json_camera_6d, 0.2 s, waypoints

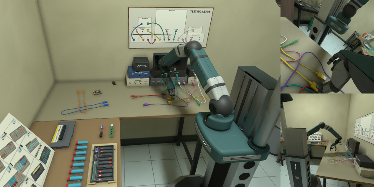R 227 13 1459, 12 81 58, 20 55 -81, 44, tips 15 7 121, 15 88 122, 6 44 74. Base. Camera 1633, 2 -86 -51
{"arm": {"position": [0.227, 0.013, 1.459], "rotation": [0.973, -0.211, 0.093, 0.197, 0.554, -0.809], "gripper": 0.044, "thumb": [0.015, 0.007, 0.121], "index": [0.015, 0.088, 0.122], "middle": [0.006, 0.044, 0.074]}, "base": [0.000, 0.000, 0.000]}

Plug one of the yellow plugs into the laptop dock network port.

{"arm": {"position": [0.227, 0.019, 1.456], "rotation": [0.956, -0.215, 0.198, 0.280, 0.477, -0.833], "gripper": 0.044, "thumb": [0.015, 0.007, 0.120], "index": [0.015, 0.088, 0.122], "middle": [0.006, 0.044, 0.073]}, "base": [0.001, 0.000, 0.000]}
